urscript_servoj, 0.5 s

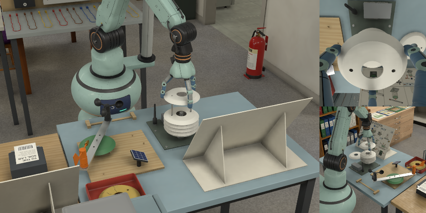R joints -22 15 107 -4 50 -35, 410 170 192, 1 0 -100, 50 87 1, 131, tips 0 -74 147, 63 36 147, -64 36 147. Torso joints 260. Base. Camera 1753 -447 979, -81 32 -49, 37 93 0
servoj([-0.3895, 0.2542, 1.8679, -0.0727, 0.8727, -0.6148])
rq_move(20)
set_thumb([0.000, -0.074, 0.147])
set_index([0.063, 0.036, 0.147])
set_middle([-0.064, 0.036, 0.147])
set_torso([0.260])
set_base([0.000, 0.000, 0.0000])

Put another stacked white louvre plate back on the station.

servoj([-0.3886, 0.2676, 1.8784, -0.0744, 0.8485, -0.6130])
rq_move(47)
set_thumb([0.000, -0.071, 0.148])
set_index([0.059, 0.032, 0.148])
set_middle([-0.059, 0.033, 0.149])
set_base([0.000, 0.000, 0.0001])
